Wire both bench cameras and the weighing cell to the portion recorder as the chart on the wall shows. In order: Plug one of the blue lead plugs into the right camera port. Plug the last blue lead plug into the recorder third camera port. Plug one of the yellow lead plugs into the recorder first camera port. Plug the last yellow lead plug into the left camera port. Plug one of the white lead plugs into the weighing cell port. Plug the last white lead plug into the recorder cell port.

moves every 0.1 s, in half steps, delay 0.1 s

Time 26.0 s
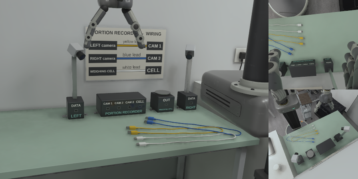C515 R487520469500600500402500482152t500408676i530590678m500590678r470590678e570416430

hold
Ri500503499r500503499
Ri500513494r500513494
Ri500520490r500520490
Ri500528483r500528483
Ri500522485r500522485
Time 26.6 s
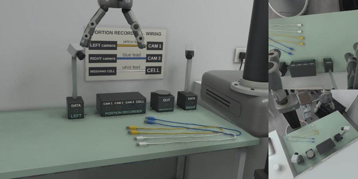C515 R487520469500600500402500482152t500408676i530605671m500590678r470605671e570416430

Ri500512491r500512491
Ri500506494r500506494
hold
Rt500501500m500499500
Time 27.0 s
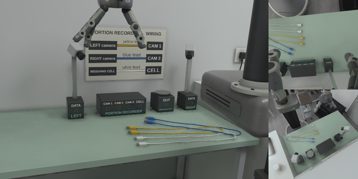C515 R487520469500600500402500482152t500407676i530621660m500590678r470621660e570416430

R509506511503494501500t500509500m500491500
R523514529503486501500t500512500m500488500
R539528547505476502500t500511500m500489500
R549546560508468503500t500509499m500490499
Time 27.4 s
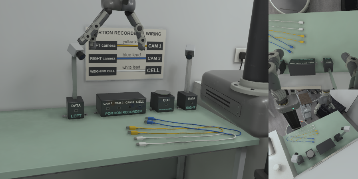C515 R490523474499600502403500474140t500417677i530619662m500580679r470619662e571416430

R553562565509464505500t500507499m500489499
R555572568509460507500t500507500m500489500
R555578568508458508500t500507500m500488500
R556582566508458508500t500507500m500487500
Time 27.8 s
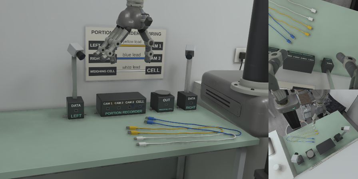C515 R502537489494600507415498447118t500425676i530619662m500567678r470619662e574416435

R553584565508458510500t500508500m500488500
R552584563508458510500t500508500m500488500
R552586563506460510500t500509500m500488498
R552590563506460510500t500509499m500488493
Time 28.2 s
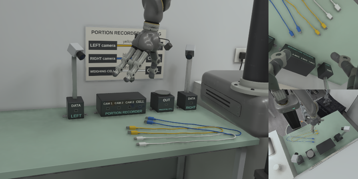C515 R513556503485599508437497422095t500434676i530619662m500552678r470619662e577420447

R550592562505458513500t500510500m500488488
R546592559505458513500t500510500m500487485
R545588555505462511500t500510500m500489489
R539586547502466510500t500510499m500490494
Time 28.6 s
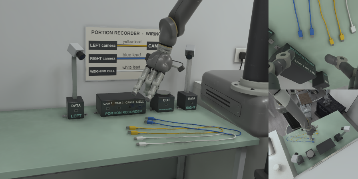C515 R523577517475597504466495406068t500444676i530619662m500535664r470619662e586432469

R528574536501478508500t500511492m500491498
R518558523t500512487m500494499
R509536511t500512483m500494499
Rt500512488m500496500
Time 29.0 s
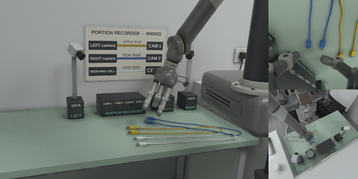C515 R529592524470595501479494402043t500459667i530619662m500525660r470619662e596447484

R500502500500500500500t500509493
Rt500507498
Rt500505500m500499500
Rt500505501
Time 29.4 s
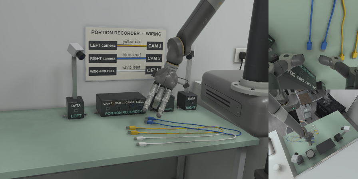C515 R529593524470595501479494402029t500470657i530619662m500522660r470619662e596448485

Rt500503500m500498499
Rt500505499i500503497m500494497r500503497
Rt500501500i500506495m500499499r500506495
Rt500503499i500504497m500495498r500504497
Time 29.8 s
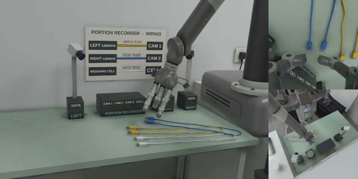C515 R529593524470595501479494402021t500474657i530618662m500519659r470618662e596448485

Rt500502501i500505496m500503502r500505496
Ri500503497r500503497
hold
R505506502i500502498r500502498
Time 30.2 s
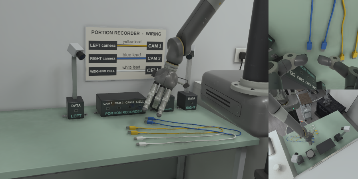C515 R529593524470595501479494402021t500476658i530622659m500520660r470622659e596448485

R513516505500502500500i500504496m500501500r500504496
R516528506500504500500
R512536504502506499500i500504496r500504496
R507536501i500504496r500504496
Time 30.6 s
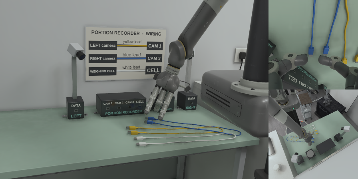C515 R532598525470595502477495403022t500476658i530622659m500521660r470622659e597451487

R503532501
R503528501r500503497
R500520500
R500512500
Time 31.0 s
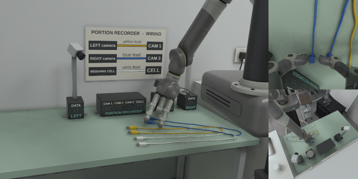C515 R532605525471596502476495403022t500476658i530622659m500521660r470622660e595455490

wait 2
Rr500503497
hold
R498498501
R496496502r500503497
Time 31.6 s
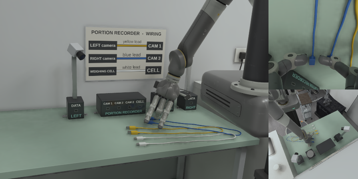C515 R532606525471596503476495403022t500476658i530622659m500521660r470620661e595456491

R496496500
hold
R500500500r500503497
hold
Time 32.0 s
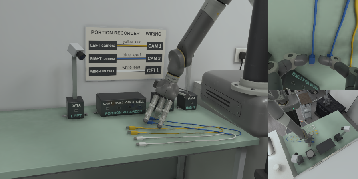C515 R532605525471596503476495403022t500476658i530622659m500521660r470618662e594456490

Rt500501500i500503497m500499500r500506495
Rt500505500m500495500
hold
Rt500505500m500495500
Rt500504500m500495500
